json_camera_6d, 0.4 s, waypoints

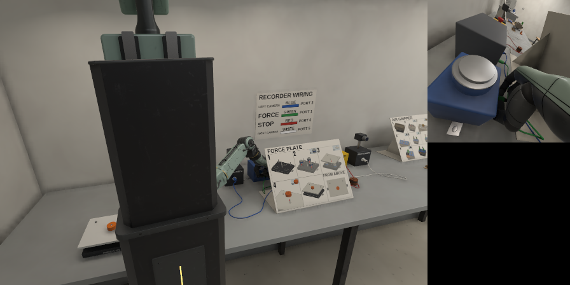R 285 200 1245, 0 88 47, 100 0 -1, 0, tips 19 43 127, 26 68 130, 8 54 75, -14 51 67. Base. Camera 1480, -3 -94 -34
{"arm": {"position": [0.285, 0.200, 1.245], "rotation": [0.008, -0.471, 0.882, 1.000, 0.005, -0.006], "gripper": 0.000, "thumb": [0.019, 0.043, 0.127], "index": [0.026, 0.068, 0.130], "middle": [0.008, 0.054, 0.075], "ring": [-0.014, 0.051, 0.067]}, "base": [0.000, 0.000, 0.000]}

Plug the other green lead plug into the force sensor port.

{"arm": {"position": [0.279, 0.194, 1.262], "rotation": [0.026, -0.466, 0.884, 1.000, 0.017, -0.020], "gripper": 0.000, "thumb": [0.025, 0.058, 0.120], "index": [0.028, 0.051, 0.120], "middle": [0.008, 0.054, 0.076], "ring": [-0.014, 0.052, 0.067]}, "base": [0.000, 0.000, 0.001]}
